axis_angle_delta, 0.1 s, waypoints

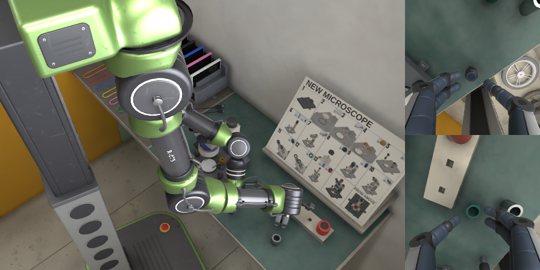R 461 -250 773, 0 0 -100, -72 -70 0, 41, tips 0 -30 145, 12 29 146, -12 29 146. L 327 -142 800, -1 0 -100, -51 -86 0, 39, tips 0 29 146, 12 -28 147, -12 -28 147. Base. Camera -59 -692 1991, 28 56 -78, 89 -45 0

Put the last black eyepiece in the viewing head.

right position: 0.0 -0.1 0.1; rotation: -0.39 -0.20 0.90 0.4; gripper: 4.1; thumb: 0.0 0.0 0.0; index: 0.0 0.0 0.0; middle: 0.0 0.0 0.0
left position: 0.2 0.1 -1.5; rotation: -0.66 -0.67 0.33 0.7; gripper: 4.0; thumb: 0.0 0.0 0.0; index: 0.0 0.0 0.0; middle: 0.0 0.0 0.0
base: 0.0 0.0 0.0
